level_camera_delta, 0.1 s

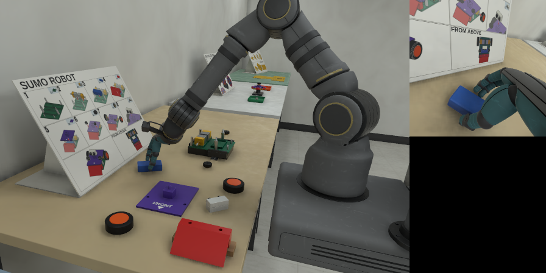R -142 356 798, -33 94 -8, -24 0 97, 45, tips 12 11 105, 17 68 105, 4 68 105. Base. Camera 378, 2 32 95, 100 -5 0

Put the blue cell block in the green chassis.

R500500501500500500498t500502500i500498500m500498500 B500500500
